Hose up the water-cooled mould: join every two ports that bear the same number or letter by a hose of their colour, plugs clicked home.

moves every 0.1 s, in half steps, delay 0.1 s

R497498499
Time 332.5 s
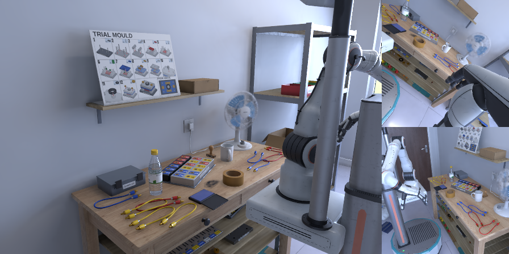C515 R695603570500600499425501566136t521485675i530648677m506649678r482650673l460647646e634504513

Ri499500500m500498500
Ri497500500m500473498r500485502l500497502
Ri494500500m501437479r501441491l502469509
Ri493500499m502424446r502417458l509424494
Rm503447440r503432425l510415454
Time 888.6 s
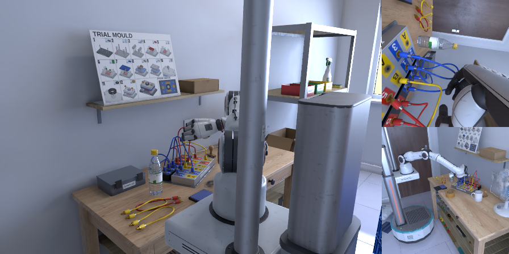C515 R490616622426546549438482424017t524539655i524594657m509562604r486558589l469556581e545548523

Rr500500503l501500502
Rt500501500r500499502l501500502
Rr500499502
hold
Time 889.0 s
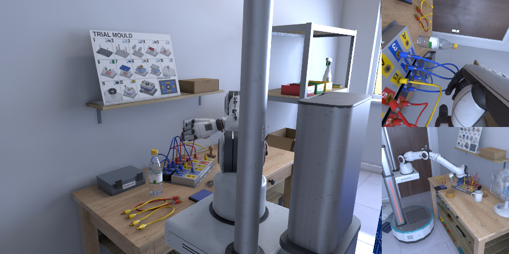C515 R490616622426546549438482424015t524540654i524593657m509561605r486558593l470556584e545548523

hold
hold
R517496498495508498500t500499500i500501500
R531494499489518497500
R534494500484524495500
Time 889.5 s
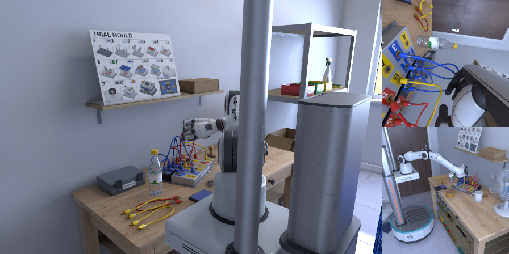C515 R491616622427547550436481425015t524541655i524593657m509561605r486557594l470556584e545547522

R524500498481526494500
R519504501480530493500
R516506500481530494500
R516508500481528494500
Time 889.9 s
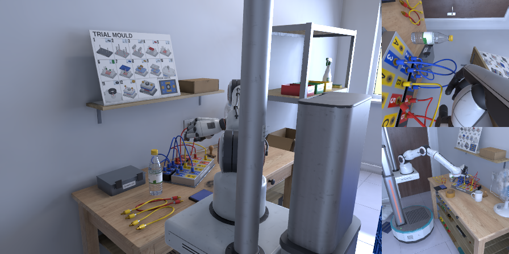C515 R497617623440556557422475443016t524540655i524593657m509561605r486557594l470556584e547535519

R513510499480528493500
R512510500480530493500
R509510500481528494500
R508512498481528494500
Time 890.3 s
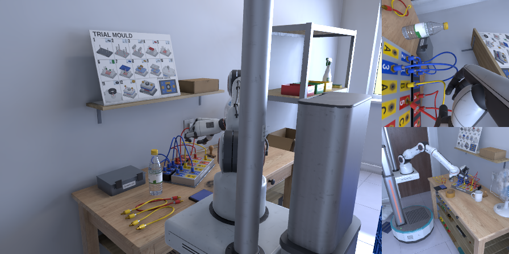C515 R501620624456568559411471466016t524540655i524594657m509561605r486557594l470556584e546527515

R506514499480530493500
R504518500480528493500
R504522498483526494500
R500532500486522496500
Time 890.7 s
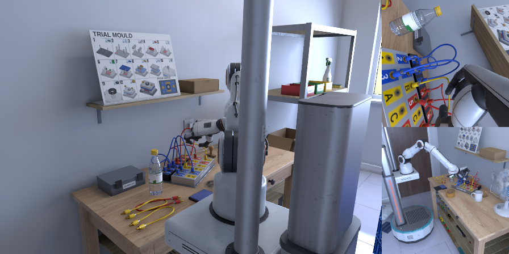C515 R504625624471578555405472490016t524540655i524594657m509561605r486557594l470556584e544521512

R495538498491516496500
R491536500
R489528501499502498500
R495516498
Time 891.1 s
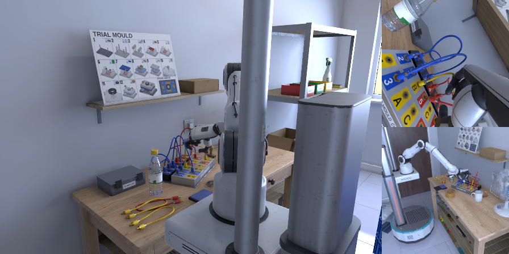C515 R503633624480583551404474504016t524540655i524594657m509561605r486557594l470556584e542522513

hold
hold
hold
R490516508
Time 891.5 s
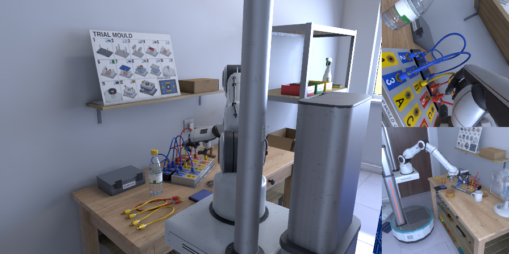C515 R503635624480584551404474505016t524540655i524594657m509561605r486557594l470556584e541523514

R482532517i500499499
R477540520
R477534517
R482530512i500499500
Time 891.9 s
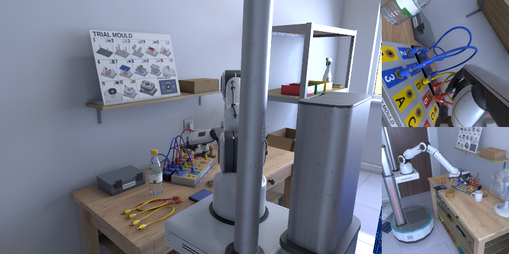C515 R500641628480584551404474505016t524540655i524594656m509561605r486557594l470556584e540529517

R487522509
R490516508
R491512505503500501500
R495506503
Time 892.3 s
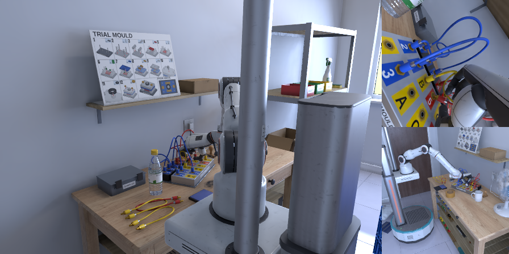C515 R496647631480584551403474505016t524540655i524594656m509561605r486557594l470556584e538535519

Ri500499501
R501498497
hold
hold
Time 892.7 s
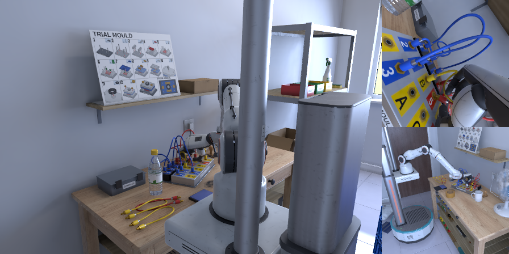C515 R496648631480584551404474505016t524540655i524593657m509561605r486557594l470556584e538536520

hold
R499504498489498501500t500505500i501494499
R500510500480498504500
R500508500486498503500i501494500
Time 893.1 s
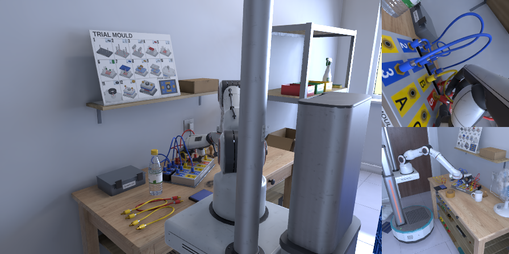C515 R495649631479587544404473507010t524543655i525589656m509561605r486557594l470556584e538540521

Rt500502500i500495500
R500496496500500500500i500495500m499501500
Rt500502500i501495500
Rt500503500i501495500
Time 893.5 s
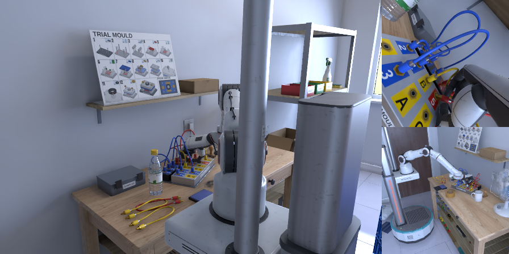C515 R496650631478588542404473507006t524545655i525584657m509562605r486557594l470556584e538541521

Rt500504500i501495500m500500501
Rt500504500i500494500
Rt500502499i500497498
Rt501507497i501492496m500500497r500501497l500500497
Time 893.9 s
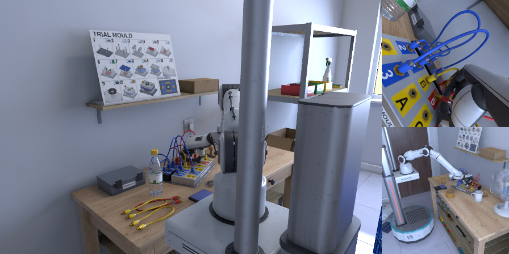C515 R496650631478588542404473507002t524548655i526581658m509561605r486557594l470556584e538541521

Rt501512495i502487493m500499495r500500496l501500496
Rt502513494i503487493r500500496l501501496
Rm500500495r500500496l501501496
R499496498504498498500m500500495r500500496
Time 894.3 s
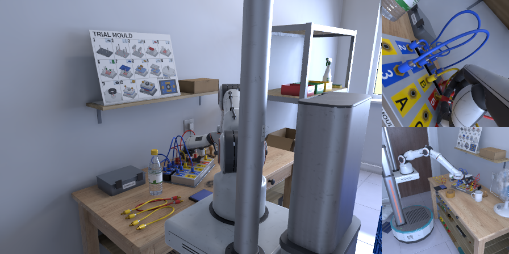C515 R496650631478588542404473507000t524549654i526580657m509561601r486557590l470557580e538541521

R499496494507496496500t501512495m500500496r500501496l500501497
R498494492510494492500m500500496r500501496l500501497
R497494490510492492500m500500496r500501496l500501497
R497494490510490492500i501487493m500500496r499501496l500501497
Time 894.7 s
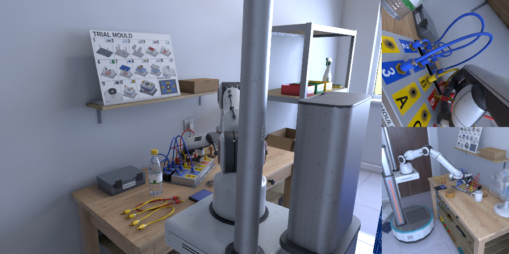C515 R495649631480586546403476502000t524549654i527580657m509561595r486558584l470558576e538539521

R499494489510490492500m500501497r499501497l500501497
R499494489511492491500
R499496489510492490500m500502498r500502498
R497496490510490490500
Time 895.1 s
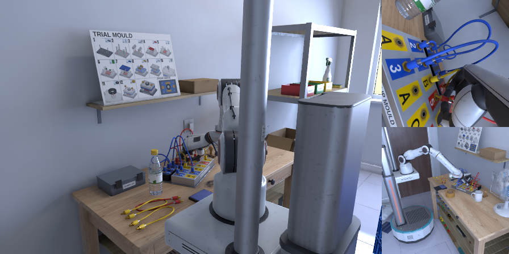C515 R495648629482584551402482494000t524549654i526580657m509562591r486559581l469559573e537536520

R497496490510490490500
R497496490510490490500
R496498489512490489500
R498500488511490487500
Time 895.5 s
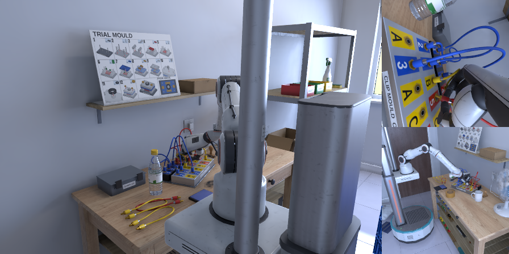C515 R494648628484581557401491486001t524549654i526580657m509563590r486560580l469559572e536533519

R498500488511490487500
R497502490510492490500
hold
hold
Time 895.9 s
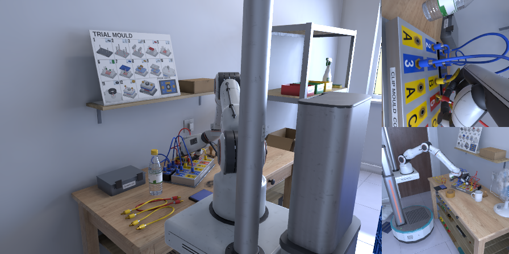C515 R493648627487578562402500480001t523549654i526580657m509563590r486560580l469559572e534530517

hold
hold
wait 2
R500496500507500501500
R501492502513500502500
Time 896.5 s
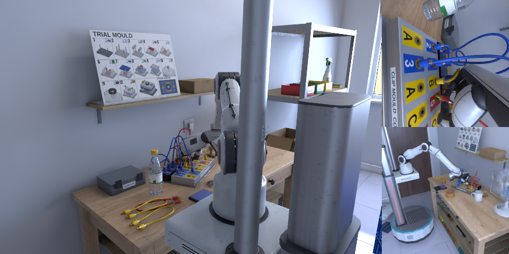C515 R493648627487578562402500480001t523549654i526580657m509563590r486560580l469559572e534530517

R499488507517502502500
R500488512518502504500
R497492511518500504500
R500496509515500503500
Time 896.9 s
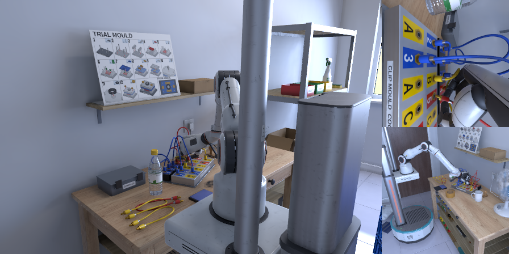C515 R493645630486570570402500481001t524549654i526580657m509563590r486560580l469559572e534528517

R500496504
hold
R502498499503500501500
hold
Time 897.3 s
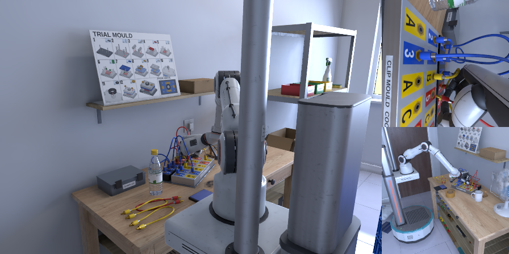C515 R493645631486566573402500481001t524549654i526580657m509563590r486560580l469559572e534529517

hold
R503498496t503515494i503484492
R503500494501500502500t504525488i505476485m500500501r500500501l501500501
R503504494t505531483i507471480r500501500
R502508495i507470479m500501500
